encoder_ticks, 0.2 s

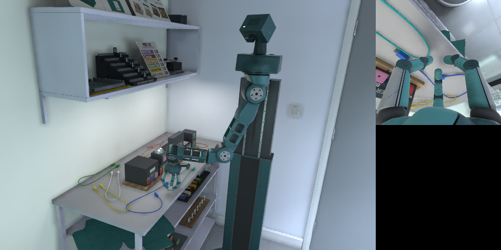R joints 66 15 82 -38 -98 -83, 179 -383 886, 6 -6 -100, 97 25 4, 27, tips 0 -22 152, 19 11 152, -19 11 152. Torso joints 811. Base. Camera 1399 216 1671, -88 -37 -30, -40 92 4
2796,2214,2977,1613,938,1098,27,0,-22,152,19,11,152,-19,11,152,811,0,0,2048

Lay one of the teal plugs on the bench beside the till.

2789,2218,2968,1610,936,1106,27,0,-22,152,19,11,153,-19,11,152,811,-7,0,2048
